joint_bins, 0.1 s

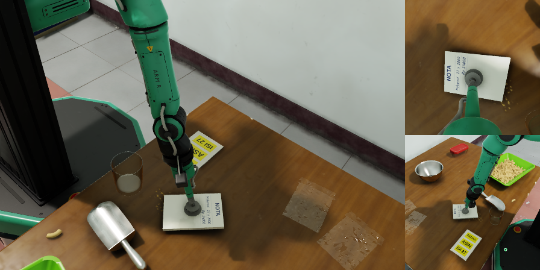R joints 91 75 15 75 -39 -2 -103, 56 -512 9, 2 -31 -95, -77 60 -21, 0. Torso joints 452. Camera -373 -814 803, 58 41 -70, 63 -77 7

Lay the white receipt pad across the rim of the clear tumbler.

129 106 149 129 141 123 116 0 128
